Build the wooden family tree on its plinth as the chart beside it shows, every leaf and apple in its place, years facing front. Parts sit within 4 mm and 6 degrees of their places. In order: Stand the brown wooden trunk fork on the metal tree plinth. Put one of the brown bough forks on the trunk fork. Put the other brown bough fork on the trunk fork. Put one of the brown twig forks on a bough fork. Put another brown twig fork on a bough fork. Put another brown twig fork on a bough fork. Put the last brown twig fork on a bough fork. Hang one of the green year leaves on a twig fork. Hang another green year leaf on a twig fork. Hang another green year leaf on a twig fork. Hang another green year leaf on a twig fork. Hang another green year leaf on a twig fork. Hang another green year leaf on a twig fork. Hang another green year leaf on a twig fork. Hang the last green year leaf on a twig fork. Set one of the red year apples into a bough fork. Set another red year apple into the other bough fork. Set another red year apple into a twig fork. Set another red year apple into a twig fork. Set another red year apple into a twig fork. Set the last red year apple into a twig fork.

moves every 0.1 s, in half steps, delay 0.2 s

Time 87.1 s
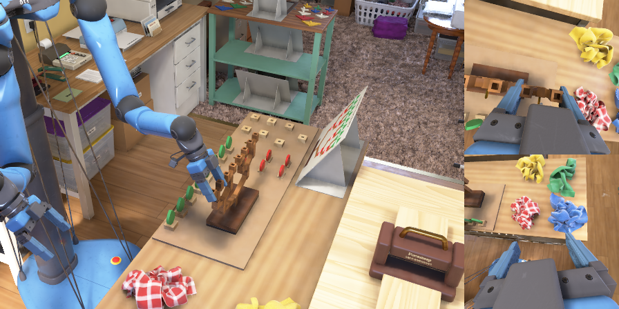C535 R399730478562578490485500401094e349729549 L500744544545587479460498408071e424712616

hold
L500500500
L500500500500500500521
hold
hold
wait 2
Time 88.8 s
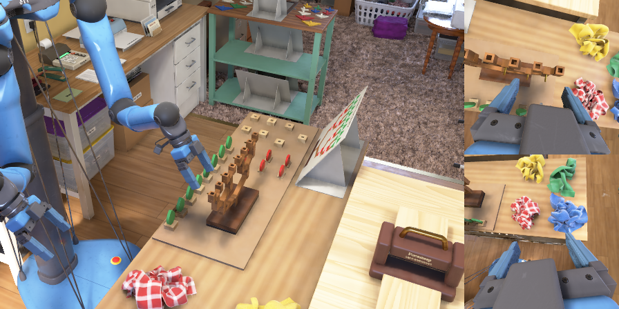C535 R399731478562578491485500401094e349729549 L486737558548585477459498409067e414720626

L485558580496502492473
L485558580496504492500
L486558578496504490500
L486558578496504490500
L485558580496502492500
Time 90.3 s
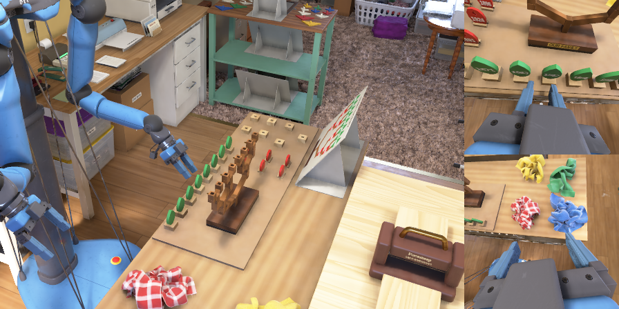C535 R399730478562578490485500401094e349729549 L475784617563569464451500413032e366725666

L500506502
hold
hold
R500498500 L500498500
R500488500e500490500 L500488500e500490500
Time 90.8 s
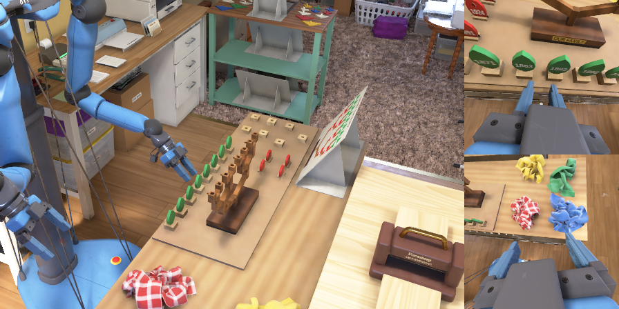C535 R399730478562578490485500401094e349729549 L475787618563569464451500413032e366725666

R500474500e500472500 L500472500e500472500
R500460500e500460500 L500460500e500460500
R500450500e500458496 L500450500e498458500
R500450500e500460494 L498450500e498460500
R500458500e500460498 L498458500e498460500
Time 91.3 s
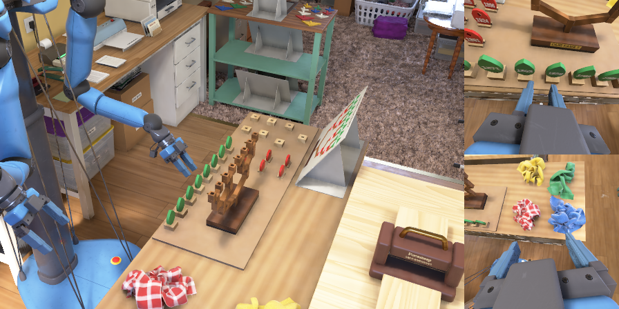C535 R399722478562578490485500401094e349721549 L475778618563569464451500413032e365717666

R500460500e500460500 L500462500e500460500
R500464500e500460502 L500464500e502460498
R500474500e498462508 L500474500e502462498
hold
hold
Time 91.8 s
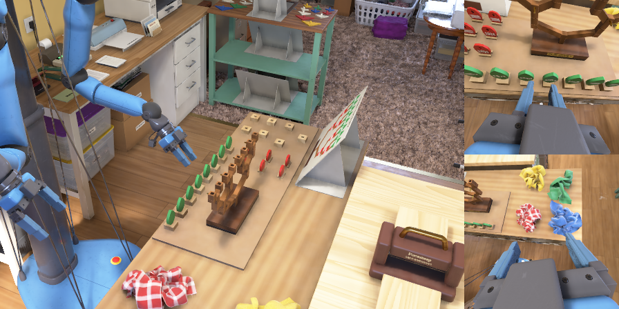C535 R399711478562578490485500401094e349710549 L475767618563569464451500413032e365706666

hold
hold
hold
L500494502
L500490502
L500492502
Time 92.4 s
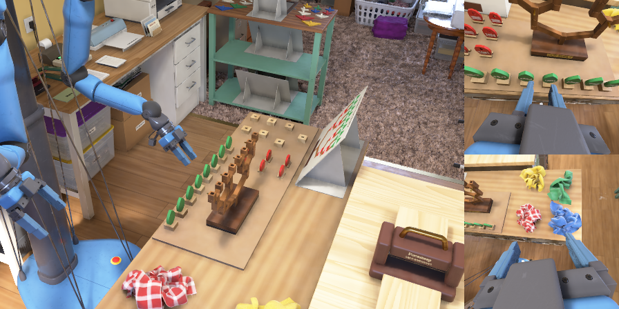C535 R399711478562578490485500401094e349709549 L475767618563569464451500413032e365706666

hold
hold
hold
L500490496500496504500
L500480492498488508500
L502482488496478512500
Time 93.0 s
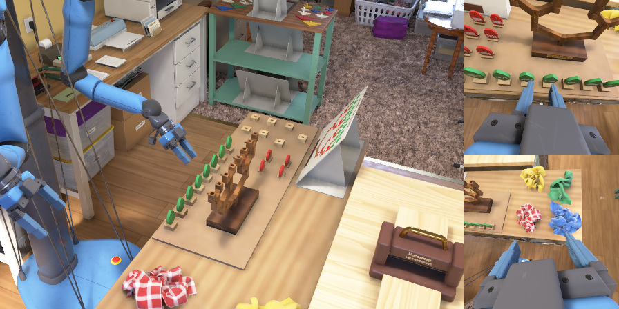C535 R399711478562578490485500401094e349709549 L475765618563570465452499412032e365706666

L503492484495472516500
L503494484495470516500
L503496484495468516500
L503496482493468518500
L501496482493468518500
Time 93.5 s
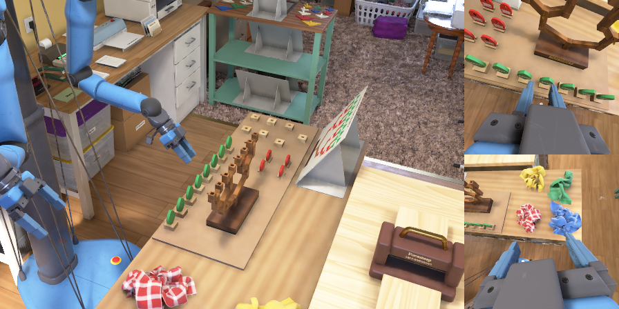C535 R399711478562578490485500401094e349709549 L475763615560576477474491404032e372707668

L501496480493468518500
L501500480493468518500
L501502482495470518500
L499502482495470518500
L499504482493468518500
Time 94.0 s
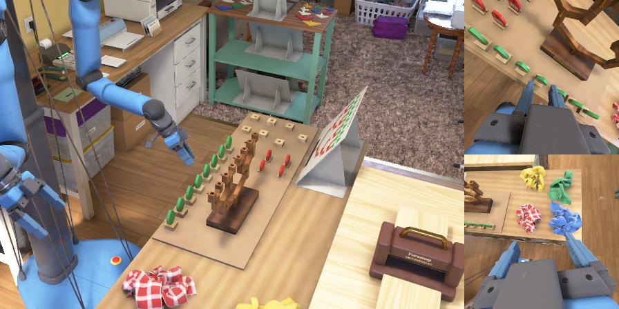C535 R399711478562578490485500401094e349709549 L476762609552585490507484402032e382709663

L501506482493468518500
L501508480495470518500
L499508480495470518500
L499508480493468518500
L499508480493468518500
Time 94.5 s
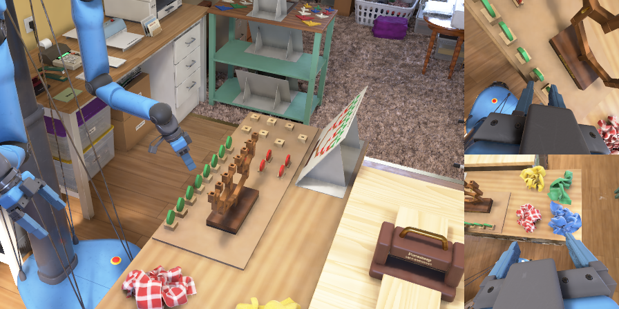C535 R399711478562578490485500401094e349709549 L476764604539592499539483409032e392710655

L499510480495470518500
L497512480495470518500
L499512480493468518500
L499512480493468516500
L499512478495468516500
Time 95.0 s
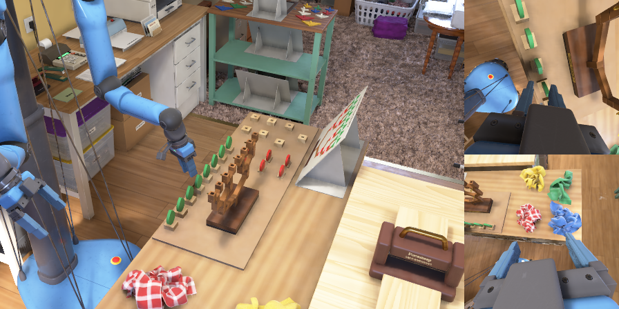C535 R399711478562578490485500401094e349709549 L475767598522598503567487427032e402709647

L499512478495470518500
L499512480493472518500
L497512482494472514500
L499508484496478512500
L500506488498484510500
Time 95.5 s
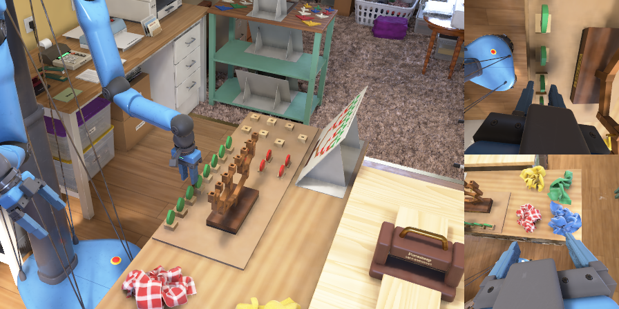C535 R399711478562578490485500401094e349709549 L475771592505600502587497450032e410706641

hold
hold
hold
hold
hold
L500520500498498498500
